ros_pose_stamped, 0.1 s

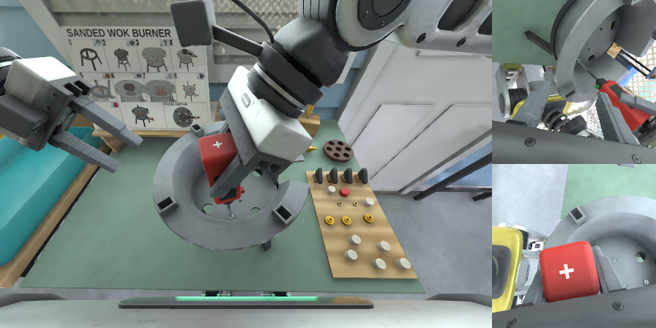R 242 41 312, -18 56 -81, 96 29 -1, 42. L 288 198 303, -16 -65 -74, 22 -76 61, 58. Base. Head 0 52. Camera 114 0 497, 62 0 -79, 0 -100 0
right_pose: {position: {x: 0.2422, y: 0.0408, z: 0.3123}, orientation: {x: -0.567, y: -0.764, z: -0.180, w: 0.250}}
right_gripper: {position: 0.0419}
left_pose: {position: {x: 0.2880, y: 0.1977, z: 0.3034}, orientation: {x: 0.931, y: 0.077, z: -0.113, w: 0.339}}
left_gripper: {position: 0.0581}
base: {forward: 0.0000, left: 0.0000, turn_left: 0.000}
head: {pan: 0.000, tilt: 0.908}

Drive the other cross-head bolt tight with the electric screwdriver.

right_pose: {position: {x: 0.2421, y: 0.0412, z: 0.3065}, orientation: {x: -0.566, y: -0.765, z: -0.180, w: 0.250}}
right_gripper: {position: 0.0315}
left_pose: {position: {x: 0.2884, y: 0.1978, z: 0.3034}, orientation: {x: 0.931, y: 0.077, z: -0.113, w: 0.339}}
base: {forward: -0.0002, left: 0.0000, turn_left: 0.000}
head: {pan: 0.002, tilt: 0.906}
